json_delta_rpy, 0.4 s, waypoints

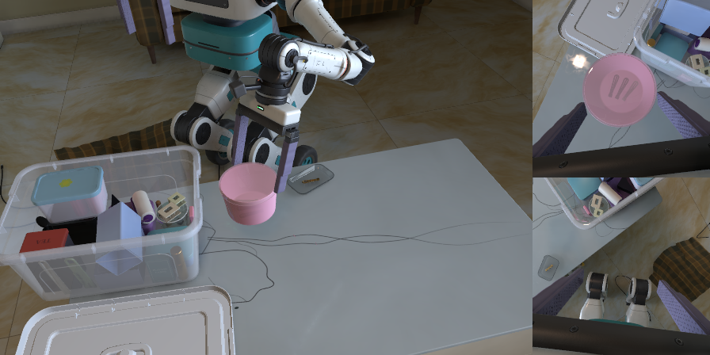R 372 19 470, 0 0 -100, 0 -100 0, 128. L 538 447 308, 30 -6 -95, -22 -97 -1, 123. Camera 1122 888 945, -61 -44 -67, -54 84 -6

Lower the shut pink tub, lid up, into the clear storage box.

{"right": {"position": {"x": 0.1, "y": -0.1, "z": -0.1}, "rotation": {"roll": 0.1, "pitch": 0.0, "yaw": 0.0}}, "left": {"position": {"x": 59.4, "y": -149.2, "z": 16.6}, "rotation": {"roll": -0.1, "pitch": -0.1, "yaw": -27.8}, "grip": 0.88}}
